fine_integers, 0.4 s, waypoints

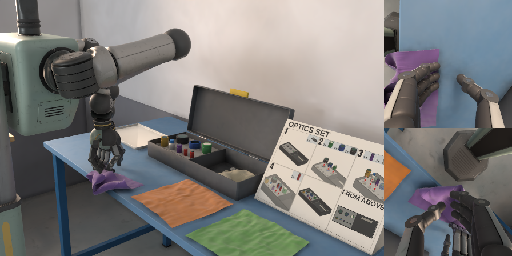R 256 -51 84, 1 -1 -100, -73 69 -1, 9, tips 0 -14 145, 23 12 147, 0 13 147, -23 13 147. L 367 69 21, 13 1 -99, 98 14 13, 33, tips 0 26 145, 23 -24 147, 0 -24 147, -23 -24 146. Base. Camera -431 -1202 647, 66 69 -30, 72 -69 2
25601,-5096,8409,-12406,28777,-150,900,0,-1419,14481,2303,1248,14663,0,1251,14676,-2303,1256,14663,36664,6885,2143,19955,23038,1479,3298,0,2640,14457,2303,-2425,14660,0,-2428,14682,-2303,-2415,14637,0,0,0

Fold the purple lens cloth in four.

28435,-6550,8993,-16000,26720,-458,3293,0,-2538,14487,2303,2473,14657,0,2474,14676,-2303,2463,14657,36672,6899,2046,19942,23022,1490,3392,0,2651,14449,2303,-2551,14695,0,-2526,14584,-2303,-2421,14644,4,-2,-4
